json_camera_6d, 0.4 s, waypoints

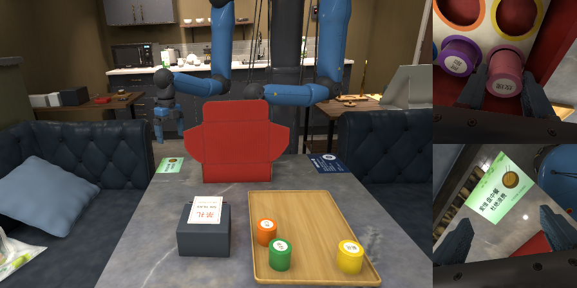R -179 -30 1052, 5 93 37, 67 -31 68, 94. L 140 50 942, 4 99 13, 100 -4 -5, 47. Base. Camera 1226, -5 -93 -37
{"right": {"position": [-0.179, -0.030, 1.052], "rotation": [-0.744, -0.210, 0.635, 0.667, -0.308, 0.679], "gripper": 0.094}, "left": {"position": [0.140, 0.050, 0.942], "rotation": [0.042, -0.133, 0.990, 0.998, -0.039, -0.048], "gripper": 0.047}, "base": [0.000, 0.000, 0.000]}

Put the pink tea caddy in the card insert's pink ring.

{"right": {"position": [-0.179, -0.030, 1.052], "rotation": [-0.744, -0.209, 0.635, 0.666, -0.308, 0.679], "gripper": 0.094}, "left": {"position": [0.141, 0.073, 0.950], "rotation": [0.042, -0.133, 0.990, 0.998, -0.037, -0.048], "gripper": 0.044}, "base": [0.000, 0.000, 0.000]}
